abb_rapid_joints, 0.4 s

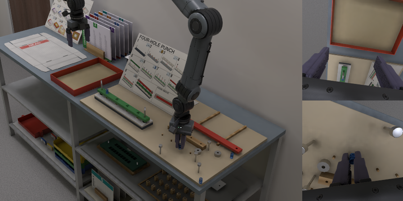R joints -4 68 -88 83 2 -15 59, 20 -484 57, 0 0 -100, -50 87 0, 12. L joints -44 78 -43 139 -4 -57 -5, 40 290 266, 0 0 -100, 100 0 0, 94. Torso joints 735. Base. Camera -1023 -1422 1145, 58 62 -53, 74 -67 2
T_ROB_R: MoveAbsJ [-3.9,67.9,-88.3,83.3,2.5,-15.5,58.9], vmax, fine, tool0;
T_ROB_R: g_MoveTo 12.3;
T_ROB_L: MoveAbsJ [-43.9,78.2,-43.3,138.6,-3.8,-56.9,-5.5], vmax, fine, tool0;
T_ROB_L: g_MoveTo 94.0;
Set_torso [735.2];
Set_base [0.0,0.0,0.0];

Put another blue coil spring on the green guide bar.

T_ROB_R: MoveAbsJ [-1.9,70.6,-86.4,99.7,-1.7,-29.2,57.4], vmax, fine, tool0;
T_ROB_R: g_MoveTo 0.3;
Set_base [0.0,0.1,0.0];
